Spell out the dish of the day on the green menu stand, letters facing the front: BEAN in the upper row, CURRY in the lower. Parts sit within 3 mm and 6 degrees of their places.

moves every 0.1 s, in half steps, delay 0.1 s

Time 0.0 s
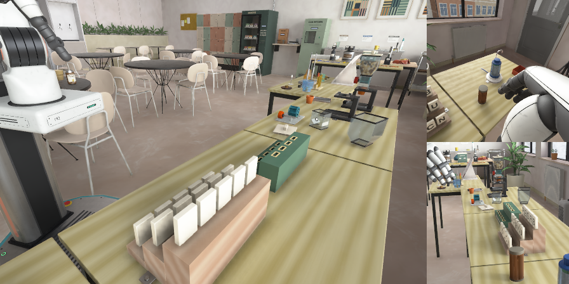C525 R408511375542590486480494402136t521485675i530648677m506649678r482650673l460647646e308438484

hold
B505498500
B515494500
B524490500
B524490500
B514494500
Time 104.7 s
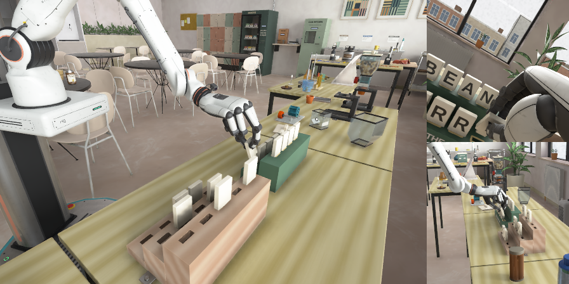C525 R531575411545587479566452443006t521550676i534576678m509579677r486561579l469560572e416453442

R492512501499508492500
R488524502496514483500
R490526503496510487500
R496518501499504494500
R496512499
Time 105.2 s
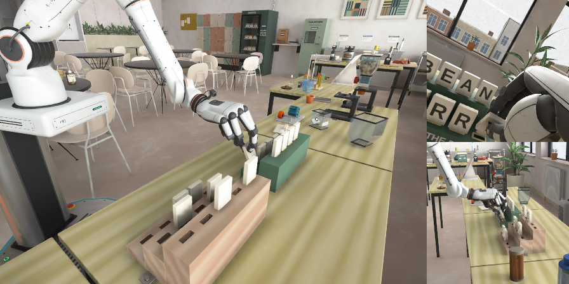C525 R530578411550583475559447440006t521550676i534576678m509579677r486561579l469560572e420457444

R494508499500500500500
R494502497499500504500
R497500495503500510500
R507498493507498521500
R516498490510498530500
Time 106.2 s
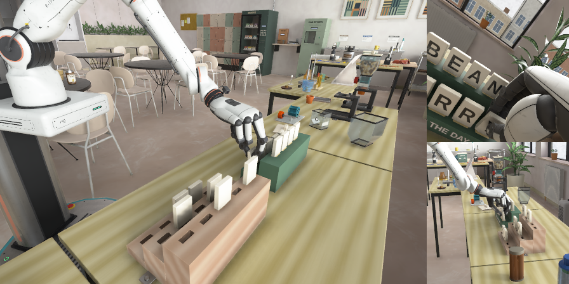C525 R534583409528593479570465438006t522550676i534577678m509579677r486561579l469560572e421458442

R502504498496500497500t504526490m498487493
hold
hold
R498502498497500495500t502513496i498492497m500493497
R498502498495500493500t501500500i501500500m501500500
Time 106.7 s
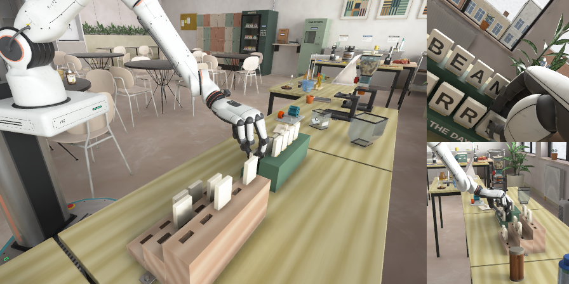C525 R535584409528593475571462440007t521551675i534578678m508580678r486561579l469560572e422459443

R498500498495500493500t500499500i500501500m501501500
R498500498495500493500t500499500i500501500m500501500
R498500500495500493500t500499500i499502500m500502500
R498498502495500493500t500498500i500502500m500502500
R498496500495500495500t500492500i500511500m500509499r500500504l501497503
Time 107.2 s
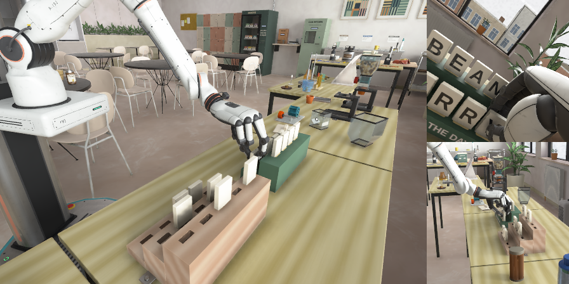C525 R535584409533590472569457441013t521548676i535581679m509583678r486561579l469560572e423460444

R496494499497500495500t501484501i499514499m500513500r500498505l500498504
R496480499t500482501i499519500m500516500r500497510l501497508
R496460501t500484500i499517499m500516500l501499505
R489438507500496500500t500492500i500511500r500500505
R478428513500494502500t500498500r500500503l501500502
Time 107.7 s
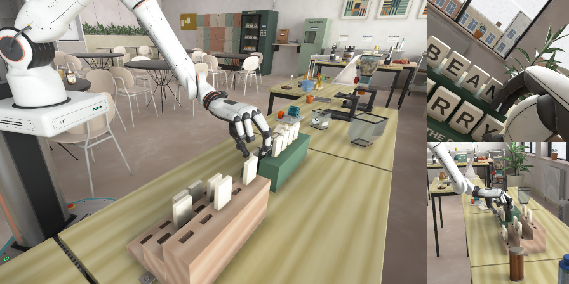C525 R535581409536588470567453443048t521530677i534600679m509600678r486558588l469556579e421458444

R462426523502494502500i500501500r500500503l500500502
R451430535502494502500l500500502
R444442541502494502500r500500502l500500502
R444454539
R453468532l501499502
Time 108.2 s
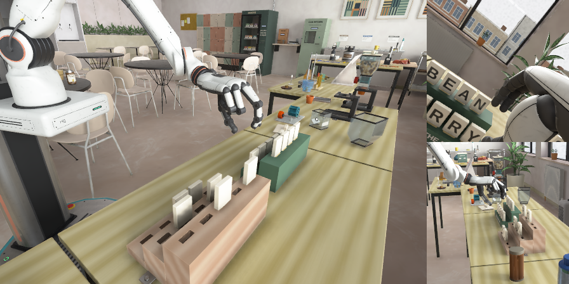C525 R524561417537589472571454446060t521526676i534607678m509608678r486558593l469556583e405442447

R466476524
R480488511
R492496503
hold
hold
